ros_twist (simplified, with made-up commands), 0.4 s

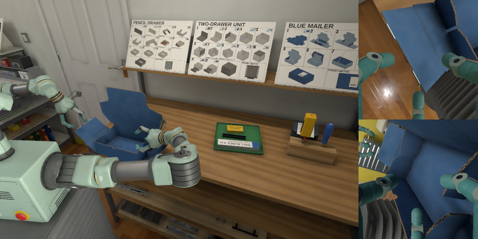R 387 -324 103, 40 83 -38, -16 -35 -92, 61, tips 0 -38 147, 35 21 147, -32 17 147. L 468 30 153, 19 -31 -93, -27 -93 25, 70, tips 0 43 146, 37 -22 147, -37 -21 146. Base. Camera -418 -634 738, 84 12 -53, 11 -99 -4

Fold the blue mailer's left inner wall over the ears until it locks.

right_twist: {linear: {x: 0.000, y: 0.001, z: 0.000}, angular: {x: 0.00, y: 0.00, z: 0.00}}
right_gripper: {position: 0.082}
right_thumb: {thumb_x: 0.000, thumb_y: 0.000, thumb_z: 0.000}
right_index: {index_x: -0.002, index_y: -0.002, index_z: 0.000}
right_middle: {middle_x: -0.002, middle_y: 0.003, middle_z: -0.002}
left_twist: {linear: {x: 0.058, y: 0.106, z: -0.032}, angular: {x: -0.07, y: -0.13, z: -0.13}}
left_gripper: {position: 0.070}
left_thumb: {thumb_x: 0.000, thumb_y: 0.000, thumb_z: 0.000}
left_index: {index_x: 0.000, index_y: 0.000, index_z: 0.000}
left_middle: {middle_x: 0.000, middle_y: 0.000, middle_z: 0.000}
cmd_vel: {linear: {x: 0.000, y: 0.000}, angular: {z: 0.000}}
